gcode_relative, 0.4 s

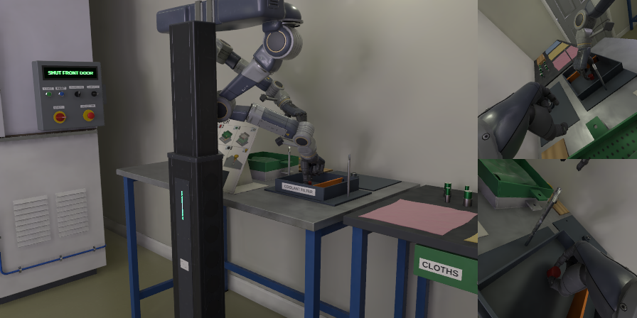R 305 -144 894, 5 6 -100, 94 34 7, 10, tips 16 29 124, 15 63 125, 6 45 63, -10 43 56, -22 42 51. L 455 42 1053, -2 -18 -98, 8 98 -18, 26, tips 15 -19 124, 15 -75 125, 7 -44 74, -10 -40 66, -22 -39 60. Base. Camera -994 -1153 1270, 67 72 -17, 73 -68 -1

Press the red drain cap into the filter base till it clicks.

T1 G91 G1 X-0.2 Y0.0 Z-4.4 A0.0 B0.0 C0.0 S0.0
T1 M100 (thumb) -1.0 -0.1 0.8
T2 G91 G1 X0.0 Y0.0 Z0.0 A0.0 B0.0 C0.0 S26.2
